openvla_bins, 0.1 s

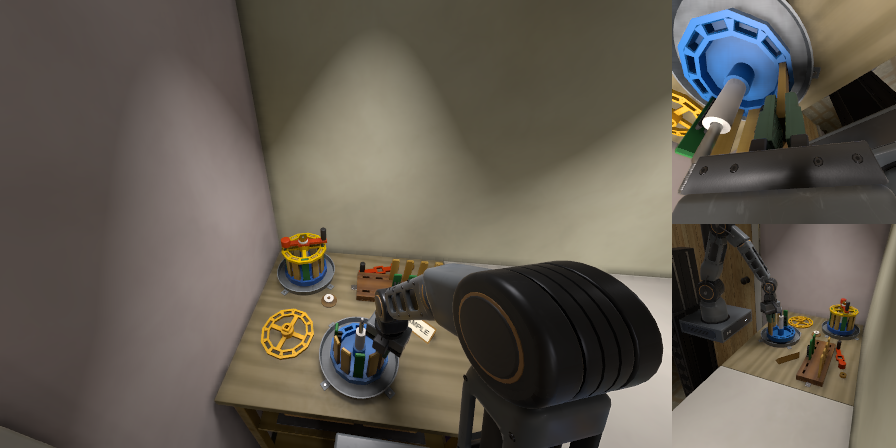R 126 324 631, 0 81 59, 80 36 -49, 8. Base. Camera 769, 0 -81 -59

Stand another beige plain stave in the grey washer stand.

128 128 128 128 128 128 52 128 128 128
